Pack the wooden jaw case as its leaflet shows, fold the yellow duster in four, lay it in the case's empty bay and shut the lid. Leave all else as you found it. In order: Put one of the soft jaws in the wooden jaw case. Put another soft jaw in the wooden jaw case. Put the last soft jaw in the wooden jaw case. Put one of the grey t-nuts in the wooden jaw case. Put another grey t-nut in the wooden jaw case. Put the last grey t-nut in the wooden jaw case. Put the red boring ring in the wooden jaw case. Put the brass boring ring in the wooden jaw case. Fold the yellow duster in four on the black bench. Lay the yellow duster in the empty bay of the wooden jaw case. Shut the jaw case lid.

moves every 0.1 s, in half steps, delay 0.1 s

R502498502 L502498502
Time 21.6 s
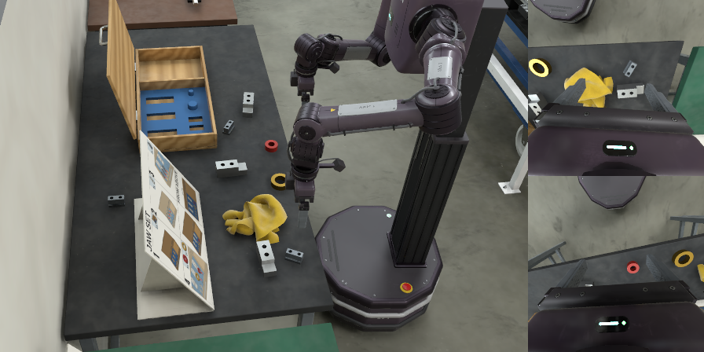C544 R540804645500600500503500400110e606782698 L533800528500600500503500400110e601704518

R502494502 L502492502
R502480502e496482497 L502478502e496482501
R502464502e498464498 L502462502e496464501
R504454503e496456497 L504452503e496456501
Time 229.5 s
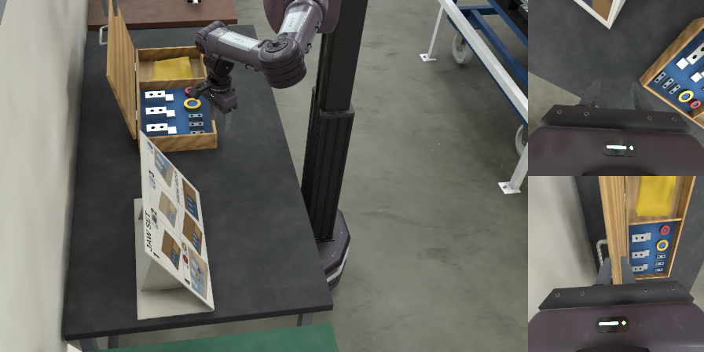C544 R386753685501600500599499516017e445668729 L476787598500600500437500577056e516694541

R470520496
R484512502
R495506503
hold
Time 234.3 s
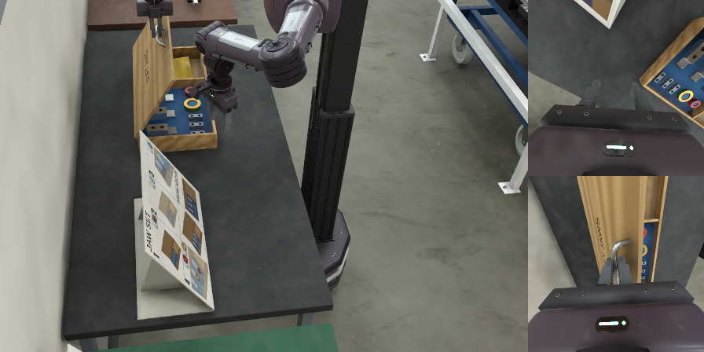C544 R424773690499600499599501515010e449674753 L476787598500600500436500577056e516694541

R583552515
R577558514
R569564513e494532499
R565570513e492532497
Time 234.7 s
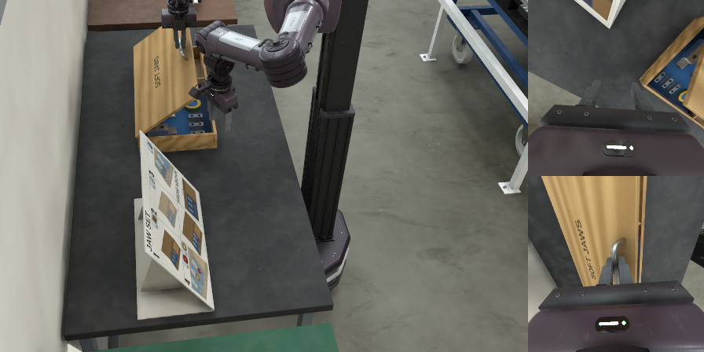C544 R441785693500600500599500515010e449681758 L476787598500600500436500577056e516694541

R557576512
R549578509
R537568507
R527556506
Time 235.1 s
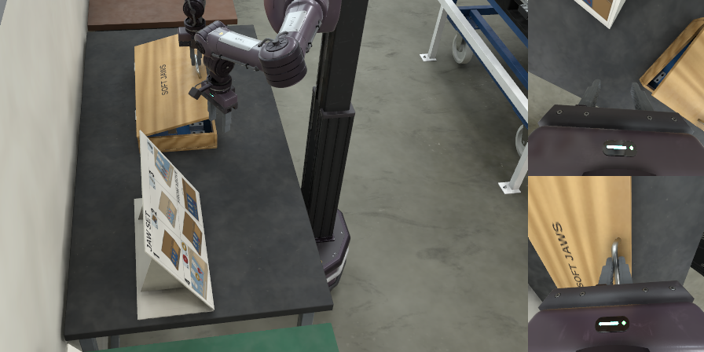C544 R453803695499600500599501516010e448691756 L476787598500600500437500577056e516693541

R520538505e502540498
R514522504e505532509
R510514503
R508510503
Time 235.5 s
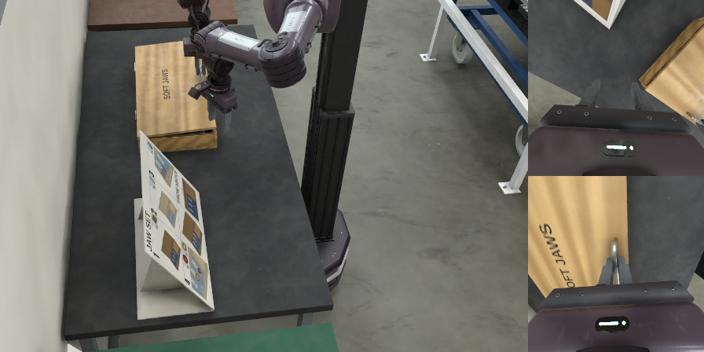C544 R455811695499600500599501516010e448699756 L476787598500600500436500577056e516694541

R508508503
R508506503
R506504503
R506502503
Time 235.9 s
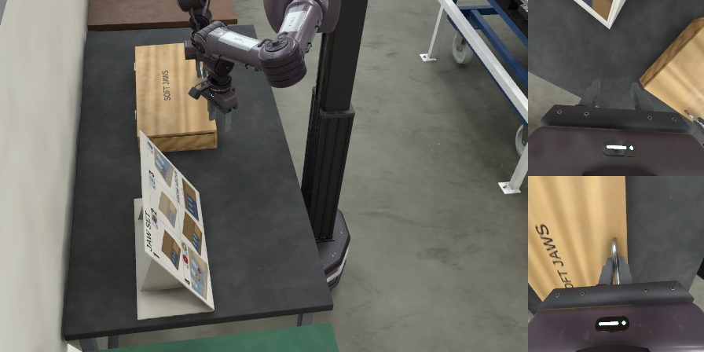C544 R456814695499600500599501516010e448701756 L476787598500600500436500577056e516693541

R506500503
R506500503
R506502503
R506502503
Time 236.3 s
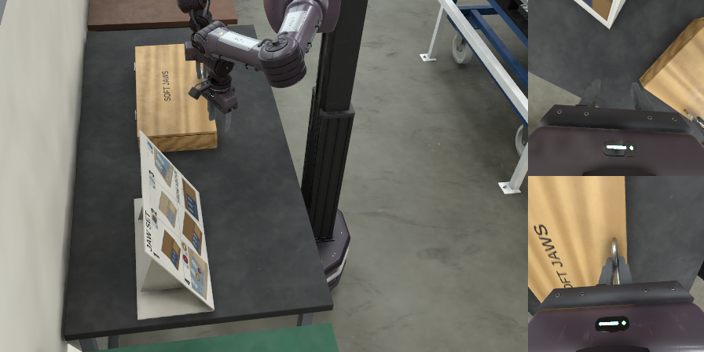C544 R456815695499600500599501516010e448702756 L476787598500600500436500577056e516693541

R506500503
R506500503
hold
hold
R502498502500500500500
hold
hold
hold
R502498502500500500514
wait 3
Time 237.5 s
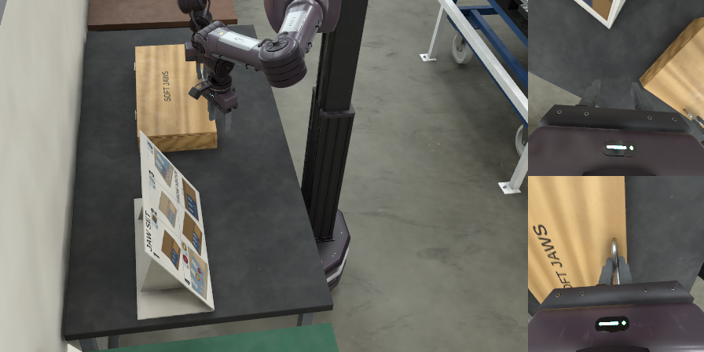C544 R456815695499600500599501516009e448702756 L476787598500600500437500577056e516693541

hold
hold
R502494500
R504480501
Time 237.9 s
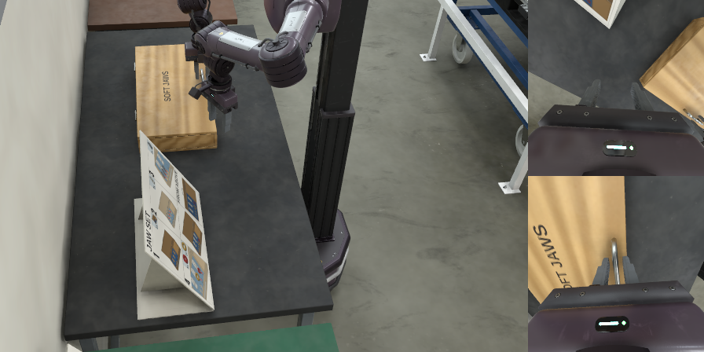C544 R456815695499600500599501516023e448702756 L476787598500600500437500577056e516693542

R503458505500500498526
R499430510
R489414519
R480416532e524444546 Le496502501
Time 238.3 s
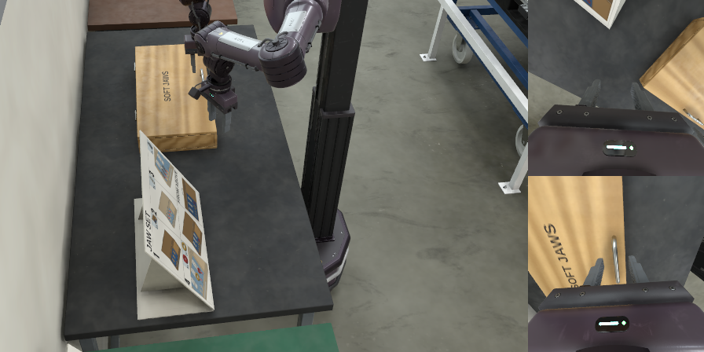C544 R456806696500600500599500516050e449697759 L476787598500600500437500577056e516693542

R475426539500500500500e528450544
R475442535
R480456528
R487472518
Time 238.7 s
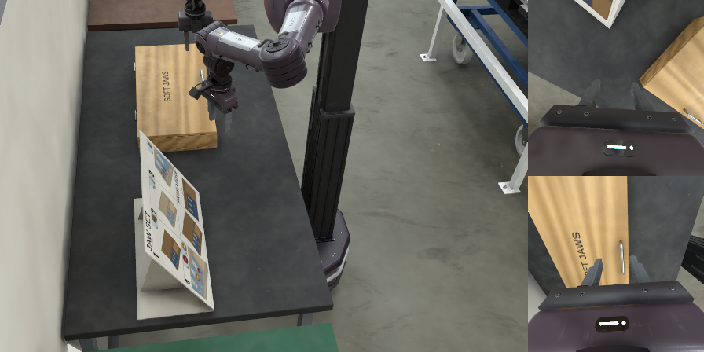C544 R451790703500600500599500516049e455687769 L476787598500600500436500577056e516694541

R495484509
hold
hold
hold
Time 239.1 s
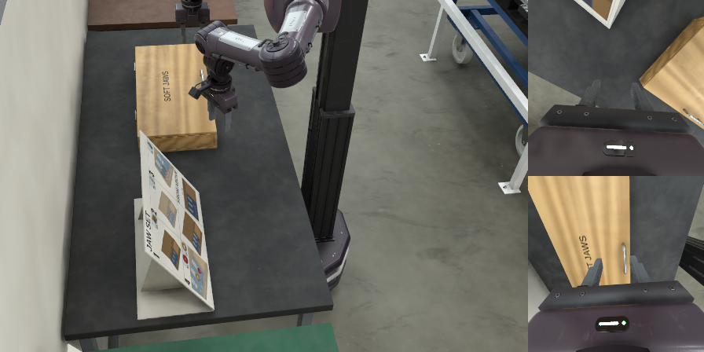C544 R449785706500600500599500516049e457685772 L476787598500600500436500577056e516694541

hold
hold
hold
R500498500
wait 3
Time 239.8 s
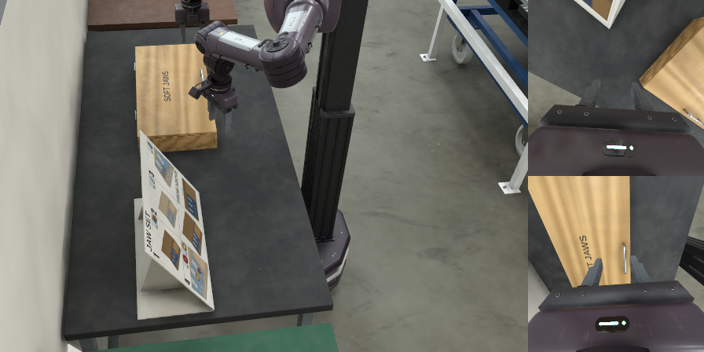C544 R449785705500600500599500516049e457685772 L476787598500600500437500577056e516694541

hold
hold
hold
hold
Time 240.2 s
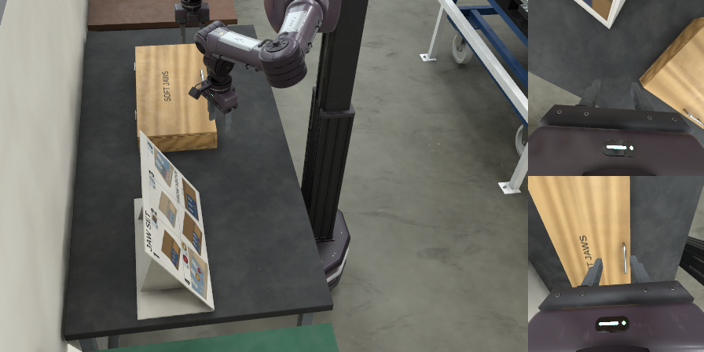C544 R449785705500600500599500516049e457685771 L476787598500600500437500577056e516694541

hold
hold
hold
hold
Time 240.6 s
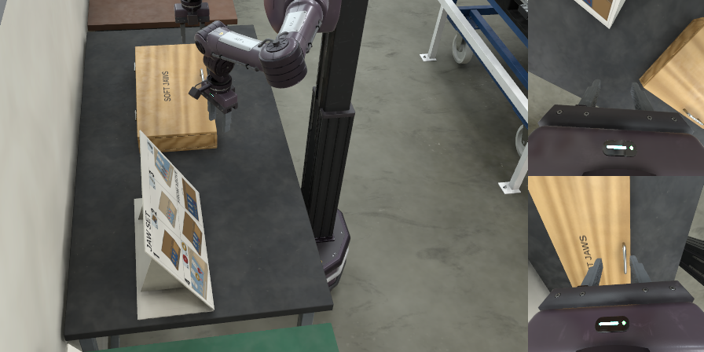C544 R449785705500600500599500516049e457685771 L476787598500600500436500577056e516694541

done
